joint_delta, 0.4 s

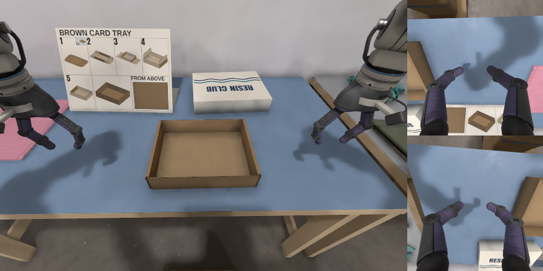R joints 140 32 -129 98 -75 35 55, 413 -310 936, 0 0 -100, -4 100 0, 44, tips 0 -31 146, 0 30 147. L joints 143 37 -131 104 -74 34 60, 393 330 937, 0 1 -100, -3 100 1, 45, tips 0 31 146, 0 -30 147. Torso joints 374. Base. Head 0 45. Camera 117 0 1245, 70 0 -71, 0 -100 0

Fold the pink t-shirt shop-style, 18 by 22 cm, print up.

R500499500499500500500501t500500500i500500500 L500500499499500500499501t500500500i500500500 B503515500
